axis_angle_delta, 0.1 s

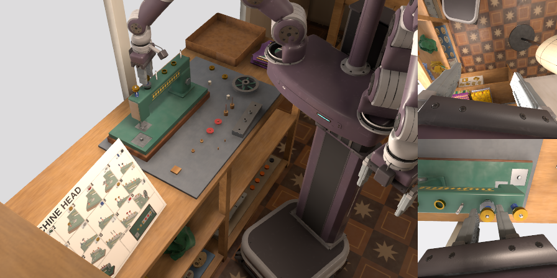R 402 -521 266, 1 -1 -100, 85 53 0, 33. L 294 359 432, 0 0 -100, 0 100 0, 94. Base. Camera 946 574 1230, -41 -54 -73, -79 61 -1

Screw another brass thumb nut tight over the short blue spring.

right position: 0.0 0.1 0.0; rotation: -0.01 0.01 1.00 27.5
left position: 0.0 0.0 0.0
